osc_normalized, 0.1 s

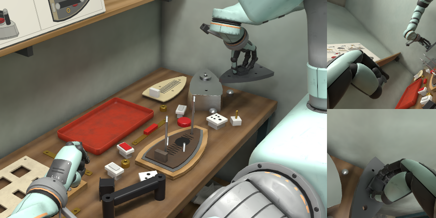R 433 -480 144, 10 -11 -99, -34 -94 7, 27, tips 13 20 104, 22 59 106, 5 59 105. L 451 130 166, 33 -78 -53, -20 49 -85, 0, tips 18 -37 67, 15 -39 104, 5 -37 62. Base. Camera -43 596 650, 49 -72 -49, -82 -58 3

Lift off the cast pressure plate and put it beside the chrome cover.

[-0.004, -0.033, -0.111, -0.001, 0.002, 0.095, 0.70, 0.000, 0.000, 0.000, 0.000, 0.000, 0.000, 0.000, 0.000, 0.000, 0.000, 0.000, 0.000, 0.000, 0.000, 0.000, 1.00, 0.000, 0.000, 0.000, 0.000, 0.000, 0.000, 0.000, 0.000, 0.000, 0.000, 0.000, 0.000]
